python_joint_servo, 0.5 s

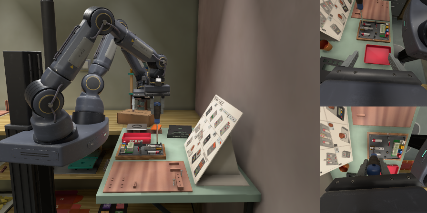R joints -47 49 -5 84 -12 61 121, 413 109 195, 0 1 -100, -95 -32 -1, 33. L joints 27 16 -27 118 31 67 -152, 296 317 159, 15 -69 -71, -98 -20 0, 90. Torso joints 568. Base. Camera 616 -1023 443, -16 97 -19, 99 17 1
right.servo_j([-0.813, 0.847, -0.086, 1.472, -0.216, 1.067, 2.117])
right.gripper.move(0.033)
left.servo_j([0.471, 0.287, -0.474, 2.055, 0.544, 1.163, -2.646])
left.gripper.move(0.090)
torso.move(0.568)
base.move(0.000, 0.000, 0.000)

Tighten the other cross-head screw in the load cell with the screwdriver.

right.servo_j([-0.645, 0.855, 0.172, 1.464, -0.416, 1.118, 1.115])
right.gripper.move(0.000)
left.servo_j([0.471, 0.288, -0.474, 2.055, 0.544, 1.163, -2.647])
